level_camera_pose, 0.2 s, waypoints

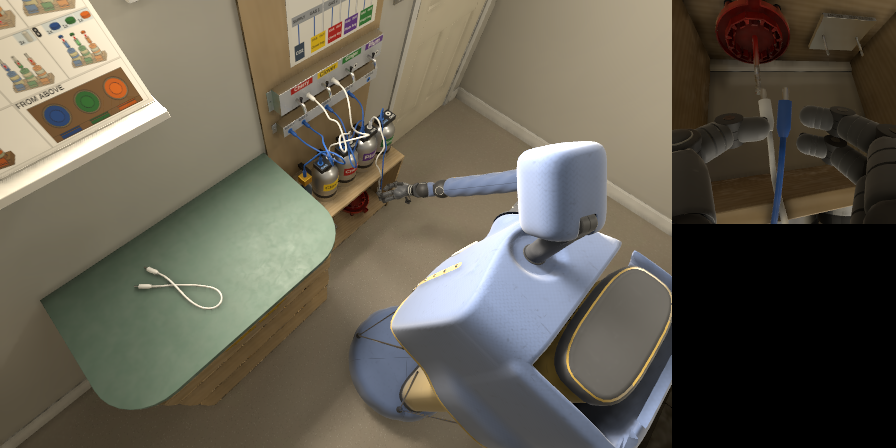R 331 1526 1045, -67 64 38, -60 -17 -78, 27, tips 0 -25 158, 15 24 160, -15 24 160. Base. Camera 1950, 4 88 48, 100 -5 0
R583882511433564538440483422027t500500500i500500500m500500500 B500500500

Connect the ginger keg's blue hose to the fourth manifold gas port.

R580884513434565537440483422028t500499501i500501501m500501501
